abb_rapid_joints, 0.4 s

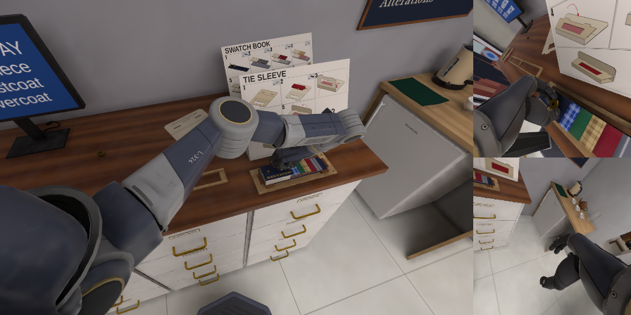R joints 13 105 77 122 -78 -114 -120, 252 -453 238, 0 0 -100, 99 -17 0, 63, tips 15 8 124, 24 85 125, 6 86 125, -10 40 66, -21 39 60. L joints -16 84 -104 33 78 -109 146, 552 26 62, -1 0 -100, 14 -99 0, 17, tips 15 -32 123, 24 -64 125, 6 -64 124, -9 -41 63, -21 -40 57. Torso joints 756. Base. Head 21 50. Camera 107 26 603, 60 23 -77, 36 -93 0
T_ROB_R: MoveAbsJ [13.2,104.7,76.9,122.2,-77.9,-114.0,-120.2], vmax, fine, tool0;
T_ROB_R: g_MoveTo 62.6;
T_ROB_R: Set_thumb [14.8,8.0,124.5];
T_ROB_R: Set_index [23.8,85.4,125.2];
T_ROB_R: Set_middle [6.1,85.7,125.3];
T_ROB_R: Set_ring [-9.7,40.2,65.9];
T_ROB_R: Set_little [-20.9,38.9,59.7];
T_ROB_L: MoveAbsJ [-16.3,83.9,-104.1,32.7,78.3,-108.5,145.6], vmax, fine, tool0;
T_ROB_L: g_MoveTo 16.9;
T_ROB_L: Set_thumb [15.2,-32.2,123.2];
T_ROB_L: Set_index [23.5,-64.4,124.7];
T_ROB_L: Set_middle [5.7,-64.0,124.4];
T_ROB_L: Set_ring [-9.5,-40.5,63.3];
T_ROB_L: Set_little [-21.0,-39.6,57.4];
Set_torso [756.4];
Set_base [0.0,0.0,0.0];
Set_head [21.0,50.1];

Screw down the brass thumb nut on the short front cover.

T_ROB_R: MoveAbsJ [13.2,104.5,77.3,122.4,-77.6,-113.8,-120.4], vmax, fine, tool0;
T_ROB_R: g_MoveTo 62.4;
T_ROB_R: Set_thumb [14.8,7.5,124.5];
T_ROB_R: Set_index [23.8,85.9,125.2];
T_ROB_R: Set_middle [6.6,85.7,125.3];
T_ROB_R: Set_ring [-9.7,40.1,65.9];
T_ROB_R: Set_little [-20.6,38.9,59.8];
T_ROB_L: MoveAbsJ [-7.1,88.1,-110.0,57.1,72.0,-97.4,132.8], vmax, fine, tool0;
T_ROB_L: g_MoveTo 1.9;
T_ROB_L: Set_thumb [17.8,-54.7,114.7];
T_ROB_L: Set_index [22.0,-51.5,120.8];
T_ROB_L: Set_middle [5.8,-52.3,120.0];
T_ROB_L: Set_ring [-10.0,-40.4,59.1];
T_ROB_L: Set_little [-20.9,-39.6,54.6];
Set_torso [758.6];
Set_head [21.1,50.0];
